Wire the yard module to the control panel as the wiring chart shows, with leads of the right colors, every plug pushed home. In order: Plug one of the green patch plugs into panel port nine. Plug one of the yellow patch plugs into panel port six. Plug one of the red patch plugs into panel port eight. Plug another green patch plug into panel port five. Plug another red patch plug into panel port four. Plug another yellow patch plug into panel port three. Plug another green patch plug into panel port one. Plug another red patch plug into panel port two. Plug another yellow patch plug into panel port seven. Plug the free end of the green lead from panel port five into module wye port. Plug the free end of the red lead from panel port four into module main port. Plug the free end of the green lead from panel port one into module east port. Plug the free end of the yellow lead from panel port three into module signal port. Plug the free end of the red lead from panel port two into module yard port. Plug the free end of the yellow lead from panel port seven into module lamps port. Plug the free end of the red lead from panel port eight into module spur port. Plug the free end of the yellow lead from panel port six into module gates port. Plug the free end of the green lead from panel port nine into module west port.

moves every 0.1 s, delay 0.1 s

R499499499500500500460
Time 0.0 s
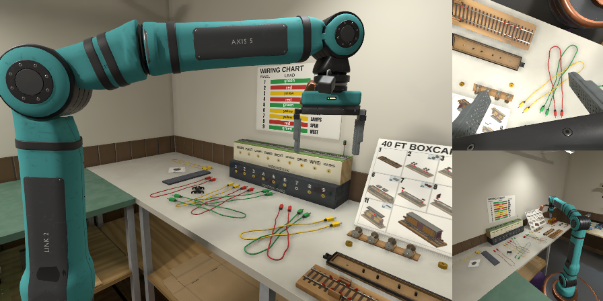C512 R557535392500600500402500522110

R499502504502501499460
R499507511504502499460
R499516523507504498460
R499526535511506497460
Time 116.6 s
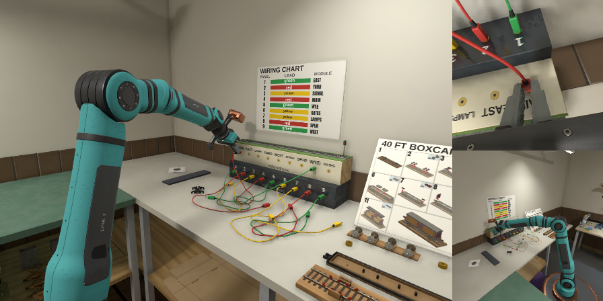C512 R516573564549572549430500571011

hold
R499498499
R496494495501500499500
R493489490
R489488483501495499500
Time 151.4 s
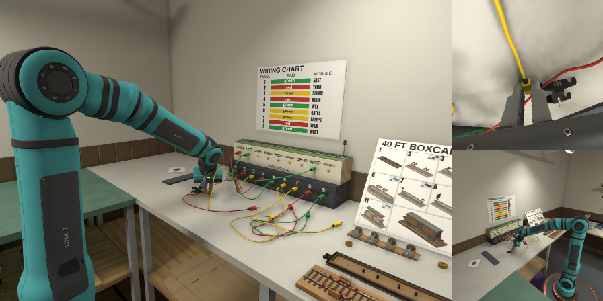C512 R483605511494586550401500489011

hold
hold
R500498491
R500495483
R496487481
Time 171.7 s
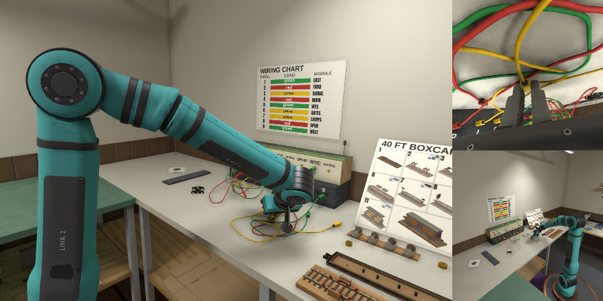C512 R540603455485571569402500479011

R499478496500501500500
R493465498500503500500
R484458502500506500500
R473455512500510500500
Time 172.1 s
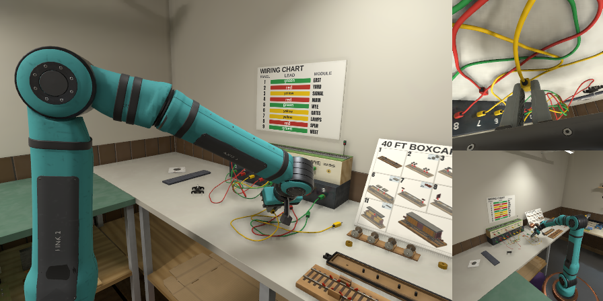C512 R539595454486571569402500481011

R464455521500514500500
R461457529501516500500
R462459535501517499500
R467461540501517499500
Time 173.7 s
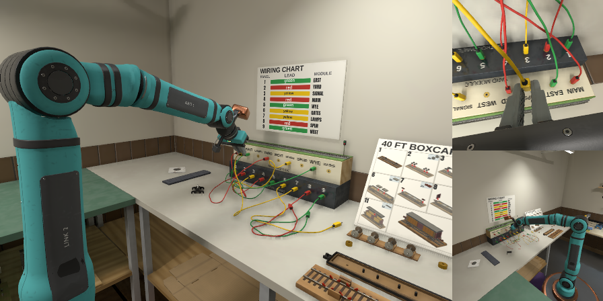C512 R521566524541571557419500558011

R531519544501515499500
R527515533
R520509522500505499500
R511503511
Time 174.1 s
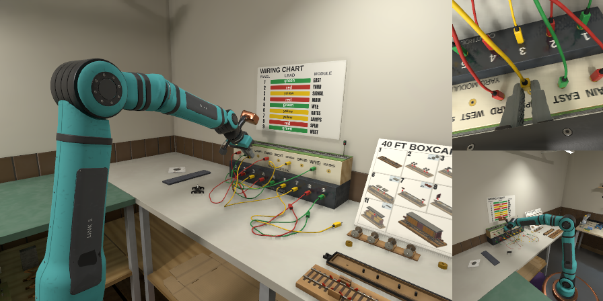C512 R531573540550571550429500570011

hold
hold
hold
hold
R500499500
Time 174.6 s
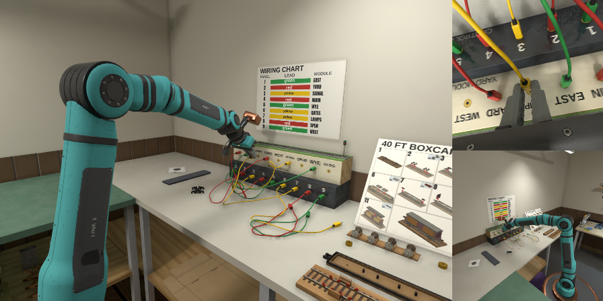C512 R533573542551571550430500571011

R501499501502500499500
R502499503503501497500
R503499504503501497500
R503499504
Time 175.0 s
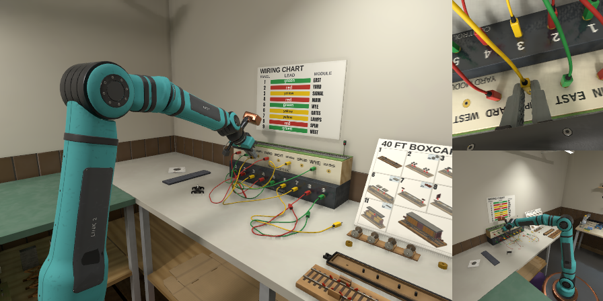C512 R534574543552569551430500572011

R504499504
R504498504
R504498504
R504499504
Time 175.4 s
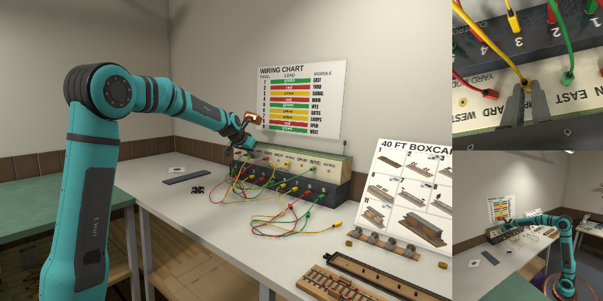C512 R535574544553568551430500572011

R504499505
R504499505
R505499505
R505499506
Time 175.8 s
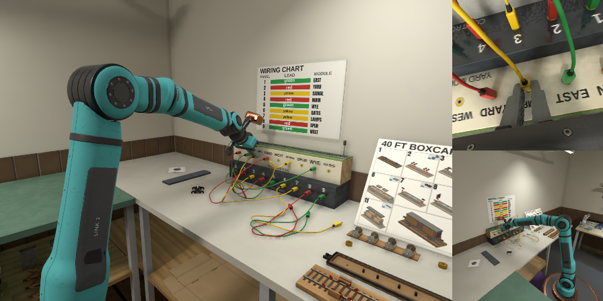C512 R537574545553568551431500572011

R503499503
R500499500
R499499499
hold
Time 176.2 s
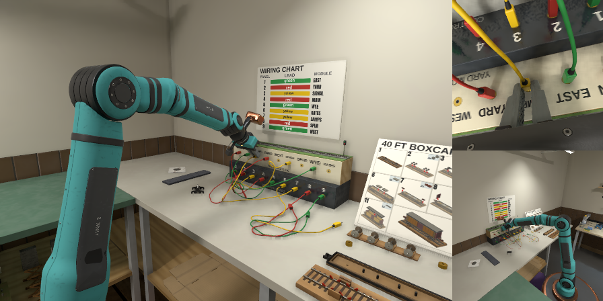C512 R537574546553568551430500572011

hold
R499499499500500500514
R499499499500500500510
hold
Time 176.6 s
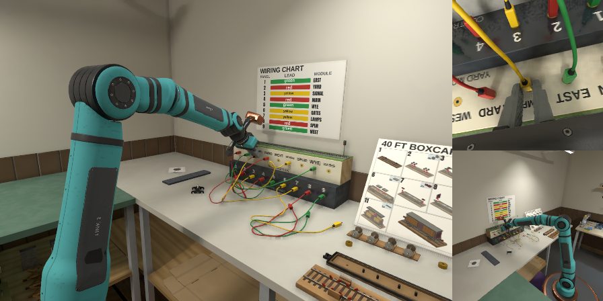C512 R537574546553568551430500572024

hold
R498496498
R494489494
R487481487500499500500
R478473474500498500500
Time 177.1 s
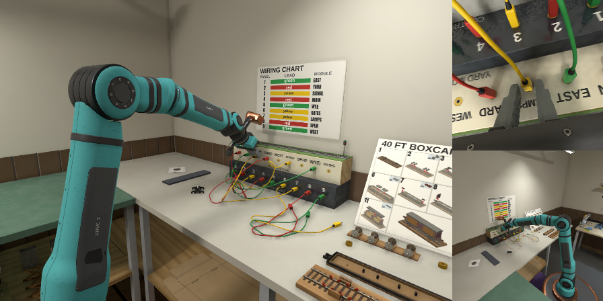C512 R537573546553568551430500572021

R472470462500496500479
R471471450500495501500
R475475443500494501500
R484482438499493501500
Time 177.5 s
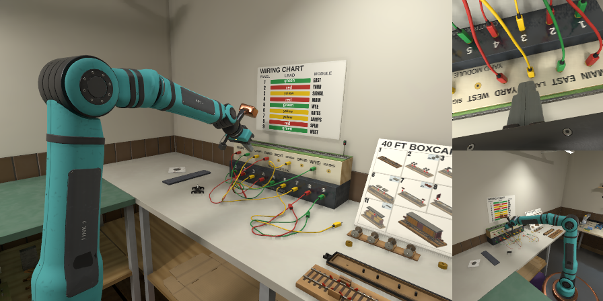C512 R528563534551568553428500569000

R493487436499493500500
R504493434499493501500
R511497434499493501500
R517503435499493501500
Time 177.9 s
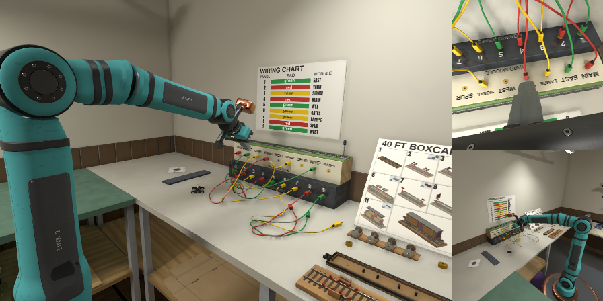C512 R525558511546568557422500562000

R520508437499493500500
R525515440499494500500
R528521444499494500500
R532529450499493500500
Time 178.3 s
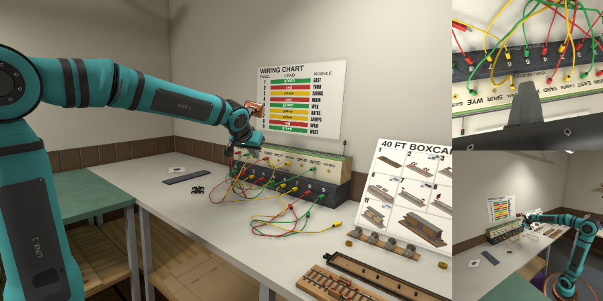C512 R532561488540569561417500555000

R534536457499493500500
R537543468498493500500
R537547480498493500500
R535550496498493501500
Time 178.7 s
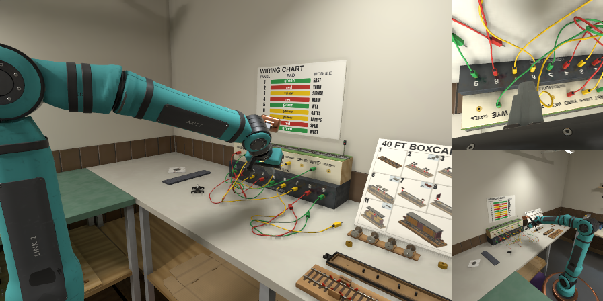C512 R544573472534569563412500548000

R531548507499494500500
R523538512499496500500
R514526511500497500500
R506512506
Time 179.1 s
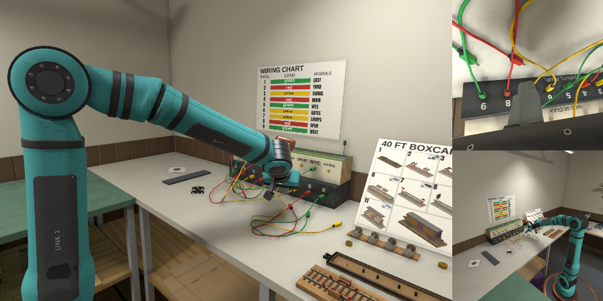C512 R556591473529571565409500541000

hold
hold
R499500501500499500500
R501507505500495500500
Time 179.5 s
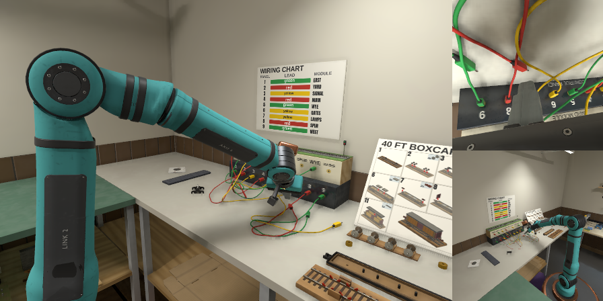C512 R558594474528571565408500539000

R504515510500491500500
R509517510500491500500
R511512507500493500528
R508505503
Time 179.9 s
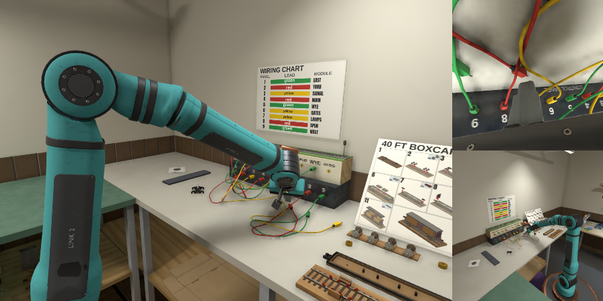C512 R559599477522571567405500531000

hold
hold
R499499499
R499505500
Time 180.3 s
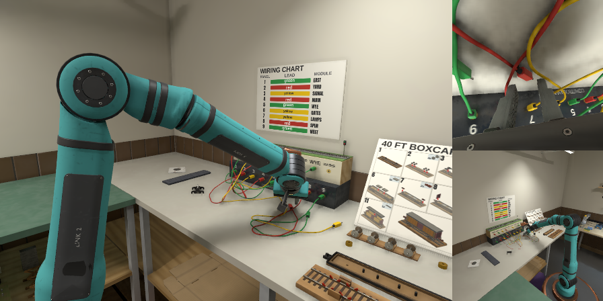C512 R562601478520571568404499529028

R499510500
R499509500
R499504499
hold
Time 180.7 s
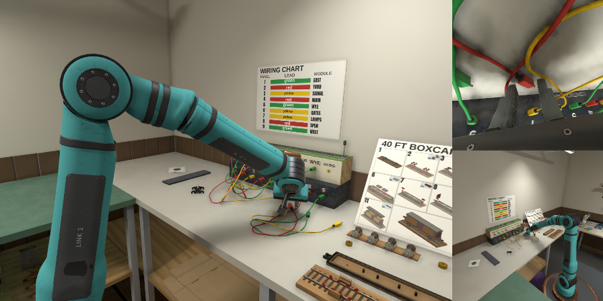C512 R562603478520571568404500529028

hold
R499499499500500500472
hold
hold
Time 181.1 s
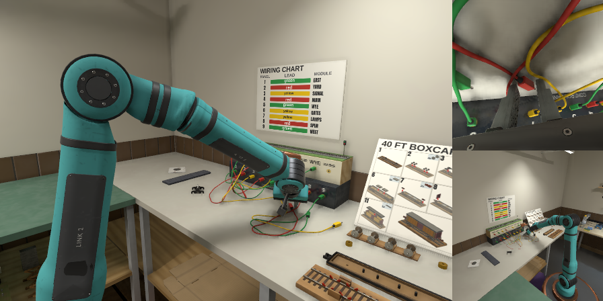C512 R562604478520571568404500529014

hold
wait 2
R496496490
R493493482
R492485477
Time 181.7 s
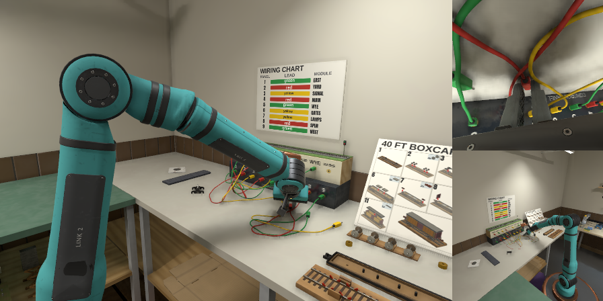C512 R561604477520571568404500529011

R494476481
R496461491500502500500
R496448502500505499500
R496440512500510499500
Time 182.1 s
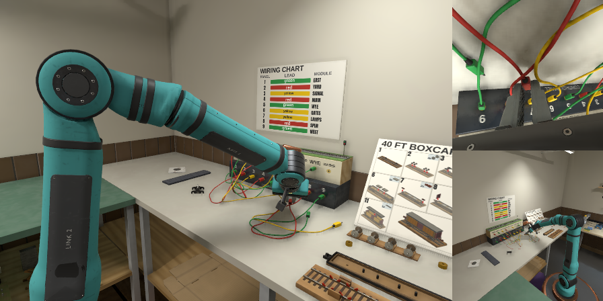C512 R559594471521571568405499530011

R495439520500514499500
R497442526500518500500
R501447530500519500500
R509465536500520500500
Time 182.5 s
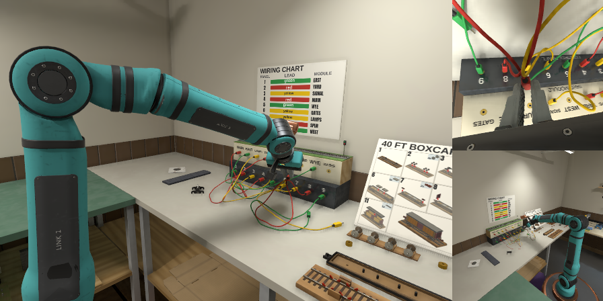C512 R558573479533571562412500547011

R518484541501520499500
R526503544501519499500
R528513542501516499500
R524515533501510499500
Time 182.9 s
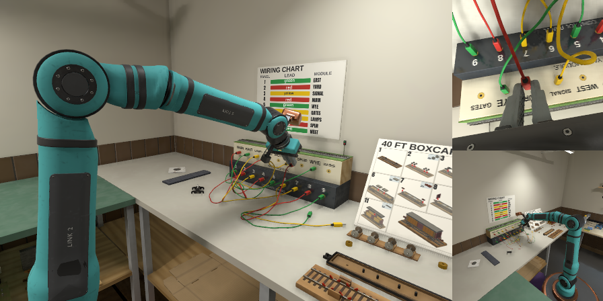C512 R566568494547571552425500566011

R518511523
R509505511
R503501504
R500499500500500500500
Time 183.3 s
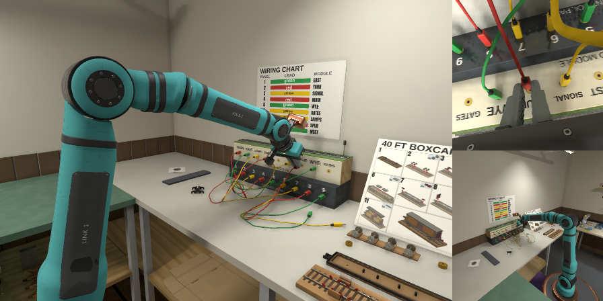C512 R572573502550571550430500571011

hold
hold
hold
R500498501
R502498502
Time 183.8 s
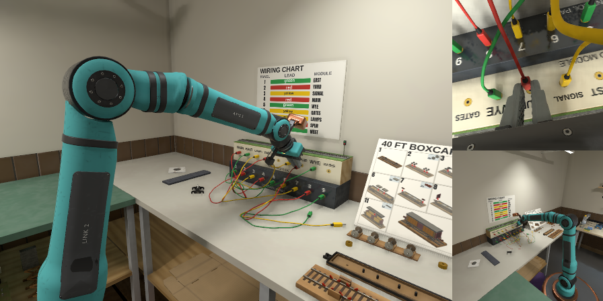C512 R572573502550571550430500571011

R503499503
R503499504
R503499504
R503498504
